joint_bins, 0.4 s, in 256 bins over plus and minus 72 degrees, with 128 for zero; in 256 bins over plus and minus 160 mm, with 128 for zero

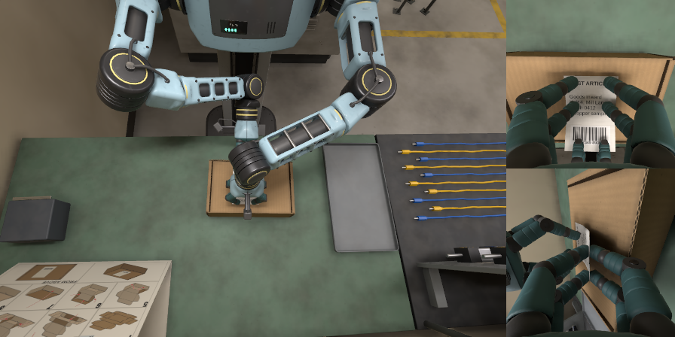R joints 95 9 -122 124 -153 97 130, 436 -16 106, 85 -3 -53, -53 2 -85, 0, tips 19 -7 130, 19 4 130, -19 4 130, -19 -7 130. L joints 84 8 -90 73 -99 85 -27, 519 -18 103, 8 0 -100, -4 -100 -1, 30, tips 19 23 131, 19 -23 131, -19 -23 131, -19 23 131. Torso joints 719. Base. Camera 667 -48 795, -31 7 -95, 4 100 6

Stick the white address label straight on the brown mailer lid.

128 128 128 128 128 128 128 0 128 128 128 128 128 128 128 128 128 128 129 127 127 127 127 126 127 127 127 67 128 128 128 128 128 128 128 128 128 128 128 128 128 128 128 128
